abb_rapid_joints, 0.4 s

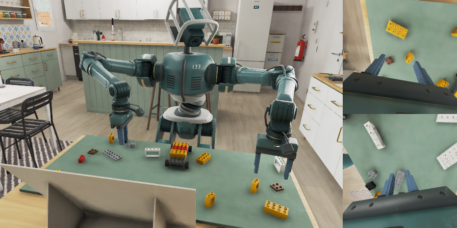R joints 109 38 -114 96 -76 77 -38, 486 -180 108, 0 0 -100, 100 2 0, 29. L joints 103 41 -115 59 -74 82 6, 581 366 108, -1 1 -100, -15 -99 -1, 77. Torso joints 350. Base. Camera 1256 180 546, -91 -19 -36, -21 98 1
T_ROB_R: MoveAbsJ [108.7,37.7,-113.9,95.8,-76.1,76.6,-38.0], vmax, fine, tool0;
T_ROB_R: g_MoveTo 28.8;
T_ROB_L: MoveAbsJ [103.3,41.2,-114.8,59.2,-73.6,82.4,5.8], vmax, fine, tool0;
T_ROB_L: g_MoveTo 77.4;
Set_torso [349.7];
Set_base [0.0,0.0,0.0];

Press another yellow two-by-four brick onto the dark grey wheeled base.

T_ROB_R: MoveAbsJ [108.8,38.5,-114.0,95.6,-76.3,76.9,-39.1], vmax, fine, tool0;
T_ROB_L: MoveAbsJ [103.3,41.2,-114.8,59.1,-73.6,82.5,5.8], vmax, fine, tool0;
Set_base [0.0,-0.1,0.0];
